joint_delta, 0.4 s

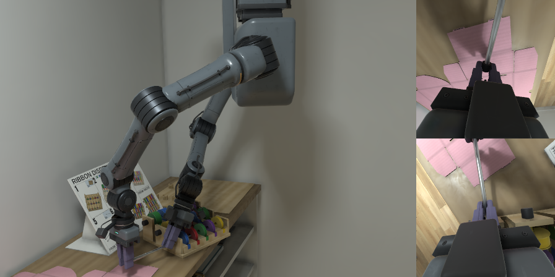R joints 28 10 -93 82 -3 -50 57, 329 132 55, 39 36 -85, 69 -72 1, 10. L joints 70 31 -124 76 -44 -7 2, 450 247 53, 0 0 -100, -70 72 0, 19. Torso joints 762. Base. Camera 205 1434 677, -2 -98 -20, -100 2 -3

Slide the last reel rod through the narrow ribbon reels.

R501505503514498491499512 L500499500499499501500481 B500500500
